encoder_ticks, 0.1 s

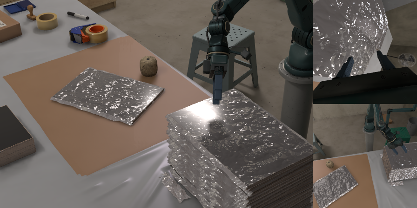R joints 1 24 99 -35 20 59, 547 142 304, 46 53 -71, 41 58 70, 70. Camera 1391 1111 1198, -44 -68 -58, -82 57 -4
2062,2326,3175,1645,2279,2723,70

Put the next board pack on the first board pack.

2077,2384,3134,1559,2311,2674,70
